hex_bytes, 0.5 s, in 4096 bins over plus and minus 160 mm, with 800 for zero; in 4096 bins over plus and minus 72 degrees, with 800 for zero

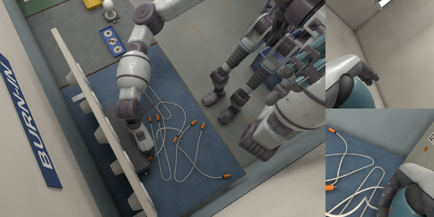R -43 1183 262, 11 99 3, 31 -1 -95, 0, tips 23 49 133, 27 68 136, 9 57 78. L 204 376 179, -79 27 -55, 22 96 15, 119, tips 21 14 152, 30 -130 154, 6 -130 154. Base. Camera 2021, 2 94 35, 100 -2 0

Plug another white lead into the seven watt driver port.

7D481481D800800800FFF80D84E7C68187BD7C680080080E800800800800800800000800800800800800800800800800800800800
